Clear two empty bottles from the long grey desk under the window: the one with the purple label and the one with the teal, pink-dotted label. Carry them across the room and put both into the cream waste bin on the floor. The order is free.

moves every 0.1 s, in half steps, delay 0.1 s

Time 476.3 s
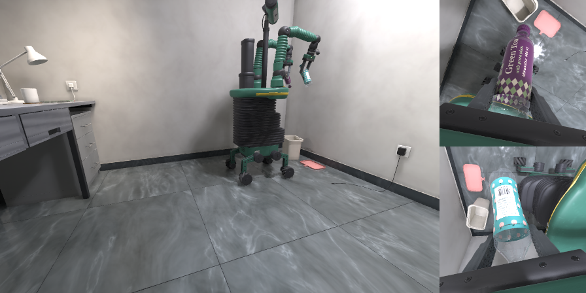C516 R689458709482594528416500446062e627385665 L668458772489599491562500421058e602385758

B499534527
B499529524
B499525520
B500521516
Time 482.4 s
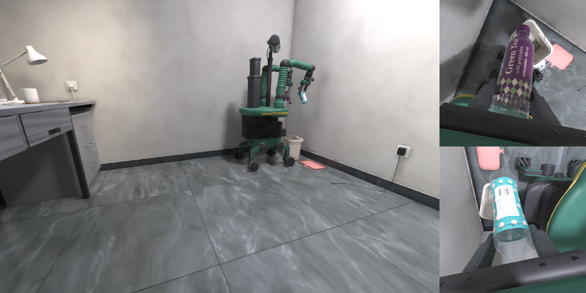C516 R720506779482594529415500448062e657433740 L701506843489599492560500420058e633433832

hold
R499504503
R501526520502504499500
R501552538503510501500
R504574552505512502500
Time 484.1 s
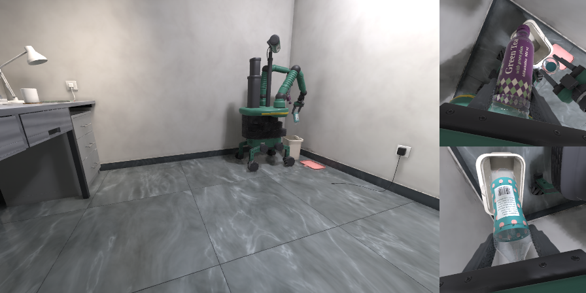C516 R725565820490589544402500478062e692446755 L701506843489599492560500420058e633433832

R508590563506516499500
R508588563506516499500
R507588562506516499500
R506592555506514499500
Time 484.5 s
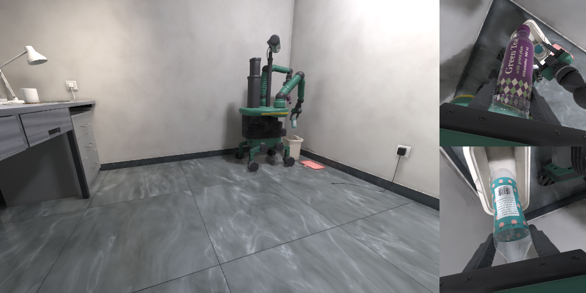C516 R726585833495588548401500489062e707460763 L701506843489599492560500420058e633433832

R507596548506512499500
R505600536
R502602526504504498500
R501606520
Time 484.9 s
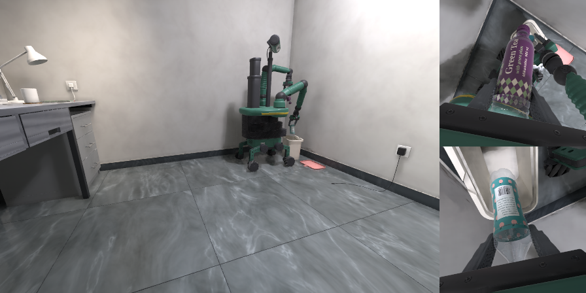C516 R727606843498586551400499497062e719482766 L701506843489599492560500420058e633433832

R502606517502502499500
R501608515
R501608515
R502608513
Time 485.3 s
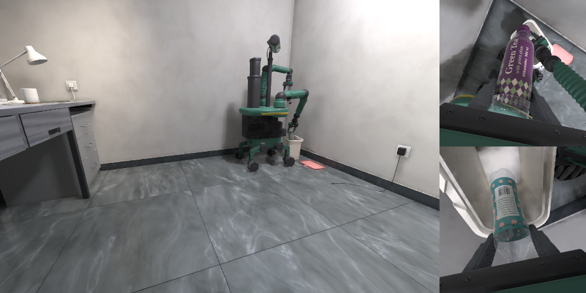C516 R727629847498586551400499498062e724506769 L701506843489599492560500420058e632433832

R501604511
R501598511
R502590508
R501578506
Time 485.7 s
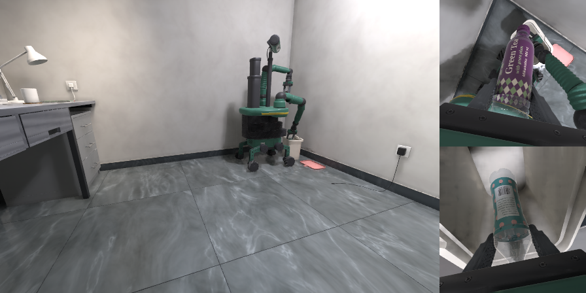C516 R727652850498586551400499498062e720527773 L701506843489599492560500420058e633433832

R502566504
R502552504
R502538504501500497521
R502520504
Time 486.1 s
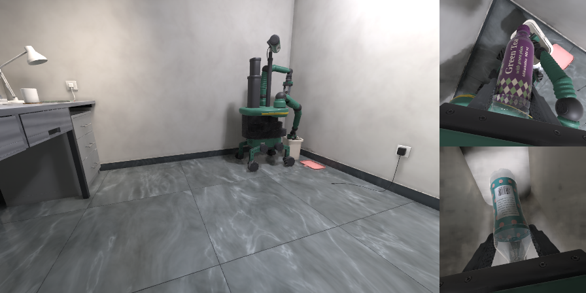C516 R727667851498586551400499498062e712542778 L701506843489599492560500420058e633433832

hold
R500498500
R499492498
R500468496
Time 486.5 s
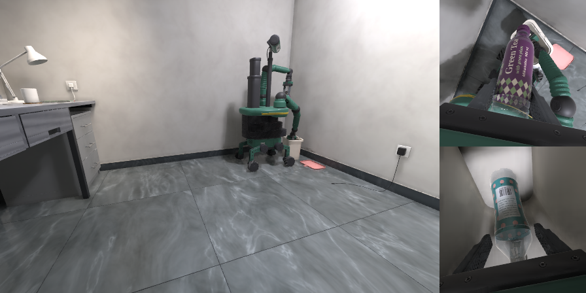C516 R727670852499586551400500498083e710545778 L701506843488599492560500420058e633433832

R501438493 L499498498500498500500
R500412491 L502506495496490502500
R499398489 L504516491493482504500
R500392487 L505524488489474505500
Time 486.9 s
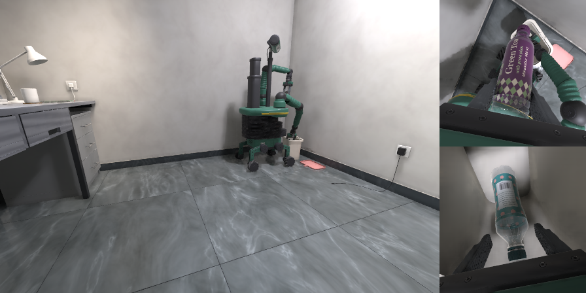C516 R727659851500586552400501498083e718535774 L702507842488599490562500421058e633433834

R499388485 L506528486487468505500
R498388479 L510530484487466505500
R494394471498498501505 L510534484487464505500
R491412446496492500500 L513546482487464505500e517510552
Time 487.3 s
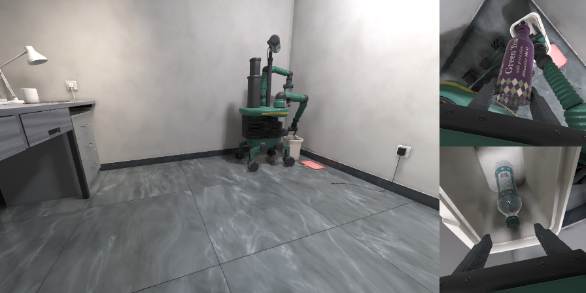C516 R727633847500586552400501498083e726509765 L704515839487597477580497439058e637434844

R487430421494488501509 L519560479487466505500e523516558
R484446403493486499500 L525578474488470504500
R481456395492484497505 L528592470490474503500
R480458394490482498500 L529598469492478502500
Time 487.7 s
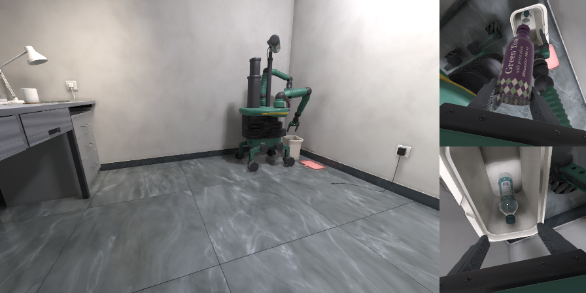C516 R725620833498587549400502491093e727496756 L707527836489594467591496458058e641437854

R481460393491484500505 L530600471494480501500
R482458395493484499500 L530602471494482501500
R482460395492484497504 L530600471494482501500
R483462401490484498500 L530600471494480501500e564554537
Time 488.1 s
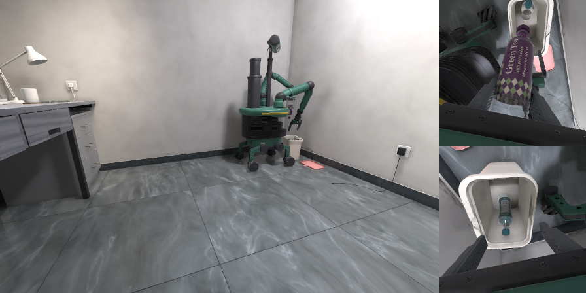C516 R721612811495590544402504480103e725482743 L714549829491591459596497472058e653446865

R483464410491486500503 L531600473496480500500e564560533
R486468420493488499500 L531600473496480500500
R489474434496490500500 L531598473494482501500
R493484459 L531594473494482501500
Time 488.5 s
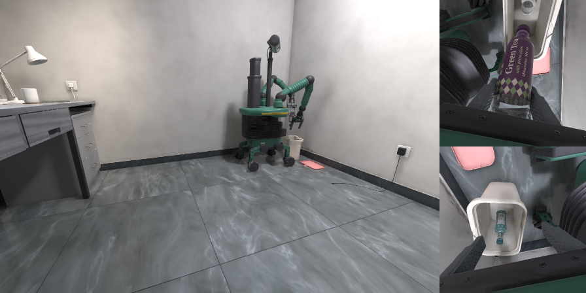C516 R718604790492592538405505469110e718468733 L721574822495588453599499488058e671462873

R497494486498498501500 L528590477496482500500
L525580478496484500500
R498498501 L520564483497488499500
L513536491499492498500
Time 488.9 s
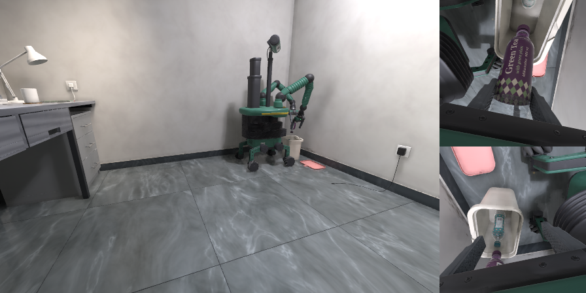C516 R718603787491593537406504467110e717467733 L726591818499586449600500499058e679473874

hold
L500498500
hold
hold
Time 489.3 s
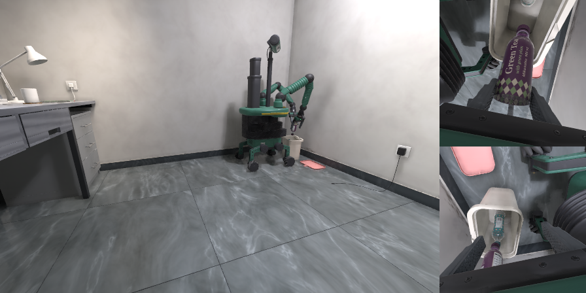C516 R717603787491593537406504467110e717467733 L728596817501586449600500502058e682477874

hold
hold
R500498500 L500496500
L502496499
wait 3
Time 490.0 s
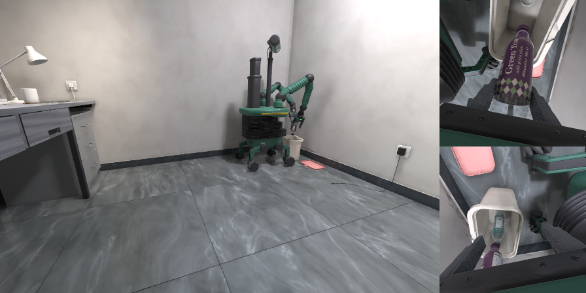C516 R718603787491593537406504467110e717467733 L728596816501586449600500502058e682477874

L498528496
L498560492
L498584487
L498594487500500500500
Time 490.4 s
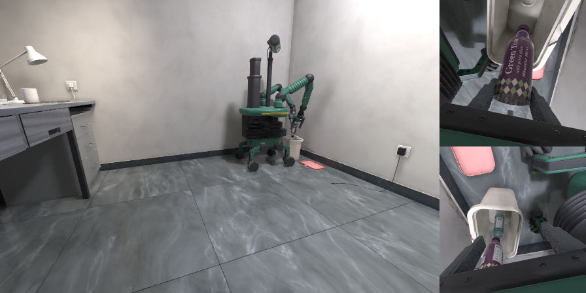C516 R718603787491593536406504467110e717467733 L728604815501586448600500502058e684482874

L500598487e529590496
L500600487e524594494
L500600487
L497600486
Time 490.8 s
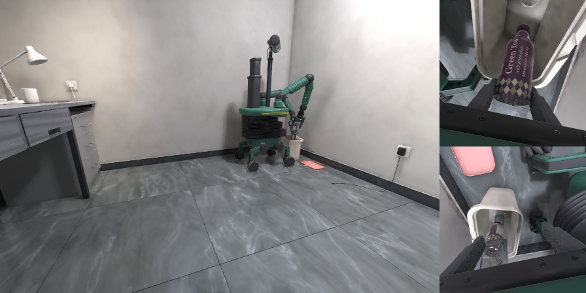C516 R718603787491593536406504467110e717467733 L728626812500585448600501502058e691501873

L498598487
L499596489
L500588491
L498580492
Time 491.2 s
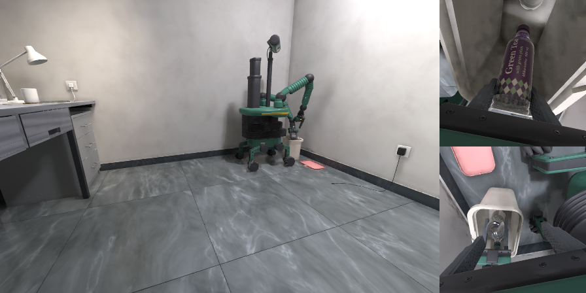C516 R718603787491593536406504467110e717467733 L728648809500585448600501502058e693521869

L499568494
L500558496
L500546496
L501536497
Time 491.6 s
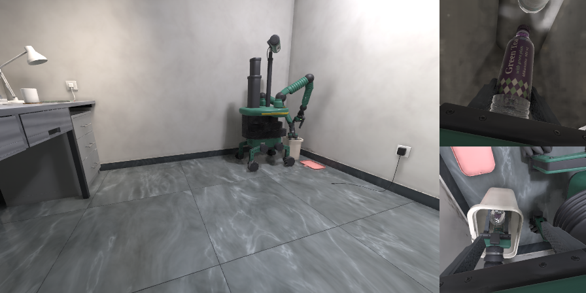C516 R718603787491593537406504467110e717467733 L728662808500585448600501502058e691536864

L502518499
L500504500
hold
hold
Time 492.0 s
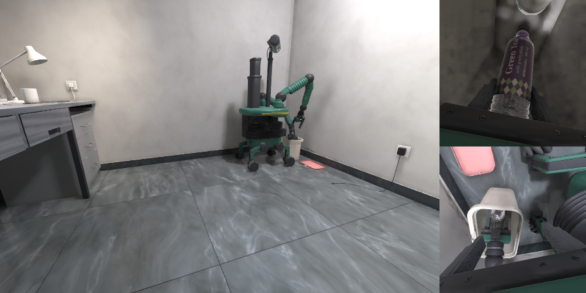C516 R718603787491593537406504467110e717467733 L728666808501586448600500502058e690541862

hold
L499496498500500500521
L500492500
L499468503
L501438506
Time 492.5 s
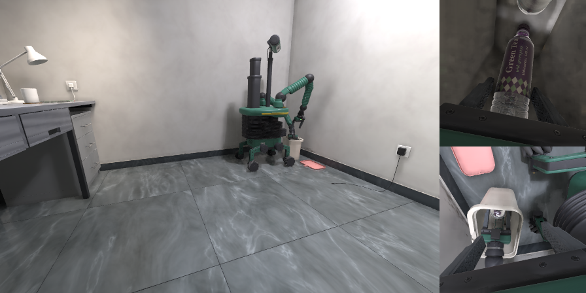C516 R718603787491593537406504467110e717467733 L728665808501586448600500502079e690541862

R500496500 L501412511
L500396513e508406534
L498388514e501400533
L500386513498502501504e497402526
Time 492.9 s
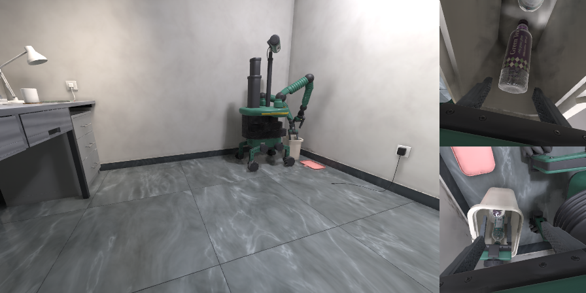C516 R718603787491593537406504467110e717467733 L728646810502586449600500502079e693524868

L499386512e490400521
L498386510498502501515e486406516
L500390504e481410512
L500400500499500503513e481420503
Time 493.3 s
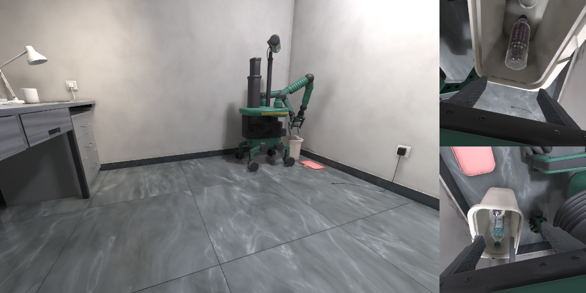C516 R718603787491593537406504467110e717467733 L728623813502586449600499502098e691502873

L499412498
L499428498
L500456500
hold
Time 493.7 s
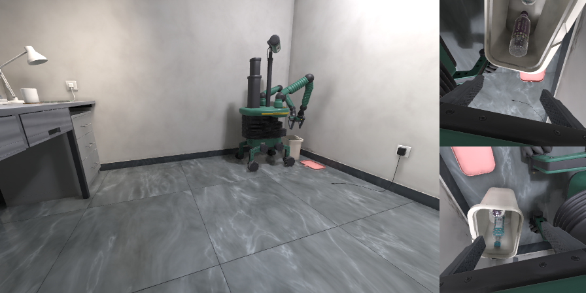C516 R718603787491593537406504467110e717467734 L728607813501586449600500502110e687487873

L499496498
hold
hold
hold
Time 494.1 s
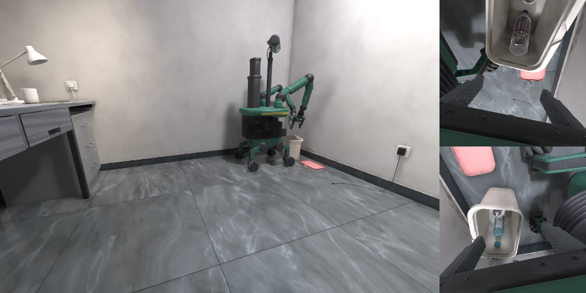C516 R718603787491593537406504467110e717467734 L728606813500586448600501502110e686486873

hold
hold
hold
hold
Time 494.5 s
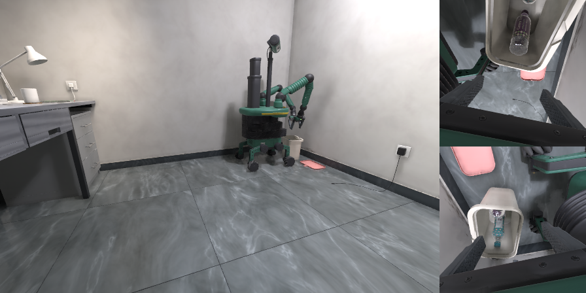C516 R718603787491593537406504467110e717467734 L728606813500586448600501502110e686486873

hold
hold
hold
hold
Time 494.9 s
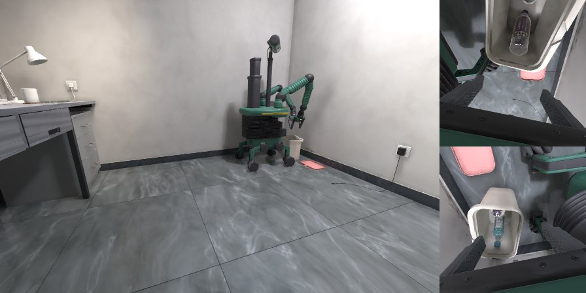C516 R718603787491593537406504467110e717467734 L728606813500586448600501502110e686486873

done
